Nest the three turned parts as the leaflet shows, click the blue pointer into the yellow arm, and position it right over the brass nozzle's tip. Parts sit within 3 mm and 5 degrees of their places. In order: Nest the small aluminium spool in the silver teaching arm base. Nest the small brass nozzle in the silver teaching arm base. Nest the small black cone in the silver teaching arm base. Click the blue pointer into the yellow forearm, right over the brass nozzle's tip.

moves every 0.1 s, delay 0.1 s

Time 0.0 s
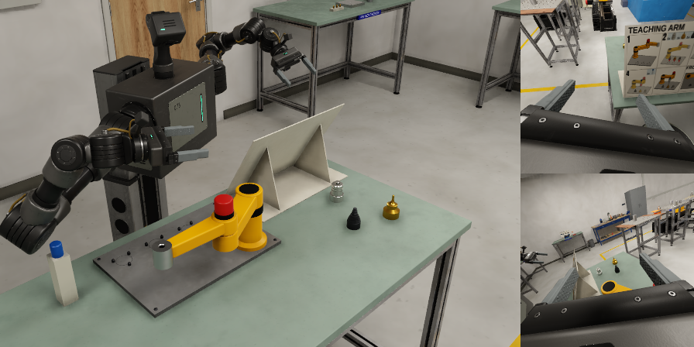C529 R464643543592507538537507408110e361688518 L540672739556550434418522448110e449662812

hold
R500498500 L500499500
R500495500e500495500 L500495500e500495500
R500490500e500490500 L500490500e500489500
R500484500e500484500 L500484500e500484500
R500480500e500480500 L500480500e500481500
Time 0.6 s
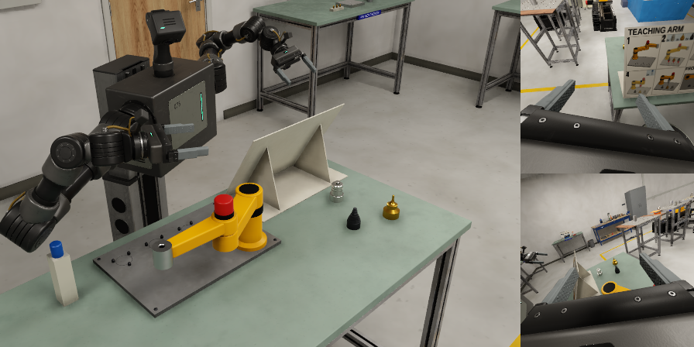C529 R465640543592507538537507408110e361684518 L540669739556550434418522448110e449658812

R500475500e500476499 L500475500e501478500
R500474500e501475499 L500474500e501477500
R500475500e501476499 L500476500e501477500
R500478500e500478500 L500478500e500478500
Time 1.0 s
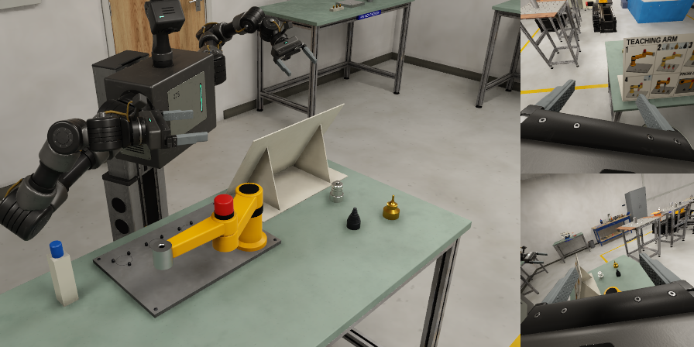C529 R465631543592507538537507408110e361677517 L540660739556550434418522448110e449651812

R500478500e500478500 L500478500e500478500
R500478500e500479500 L500478500e500478500
R500477500e500478500 L500477500e500478500
R500479500e499479501 L500479500e499478500
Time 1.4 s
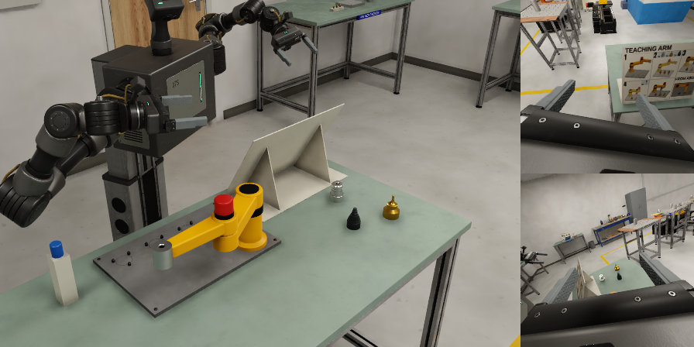C529 R465622543592507538537507408110e361667517 L540651739556550434418522448110e449642812

R500477500e500477500 L500477500e500477500
R500478500e500478500 L500477500e500477500
R500479500e500479500 L500479500e500478500
R500479500e500479500 L500479500e500479500
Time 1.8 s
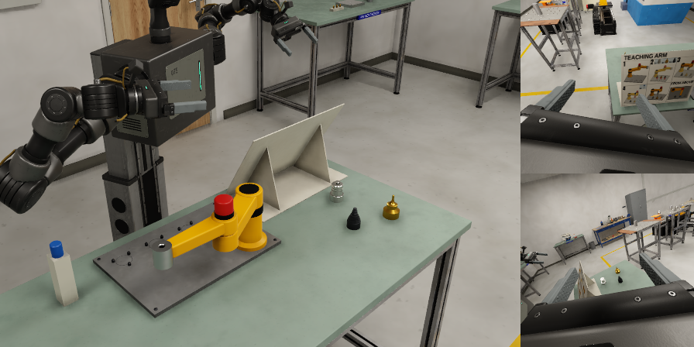C529 R465612543592507538537507408110e361658517 L540641739556550434418522448110e449632812

R500477500e500478500 L500477500e500478500
R500478500e500478500 L500477500e500478500
R500478500e500479500 L500478500e500479500
R500479500e500479500 L500479500e500479500
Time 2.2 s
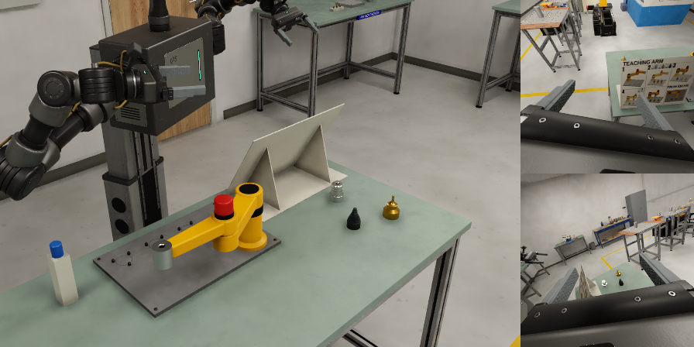C529 R465604543592507538537507408110e361649517 L540632739556550434418522448110e449623812

R500480500e500480501 L500480500e499479500
R500479500e499479501 L500479500e499478500
R500477500e500477500 L500477500e500477500
R499477500e500477500 L500478500e500478500
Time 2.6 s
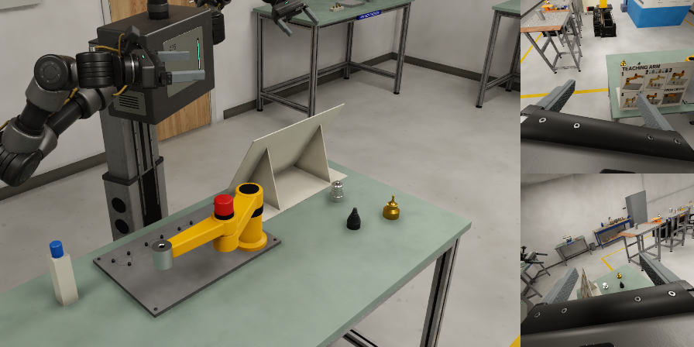C529 R465595543592507538537507408110e361640517 L541624739556550434418522448110e449614812

R500479500e500479501 L500480500e499479500
R500485500e499484502 L500484500e498481500
R500490500e499489502 L500489500e498486500
R500495500
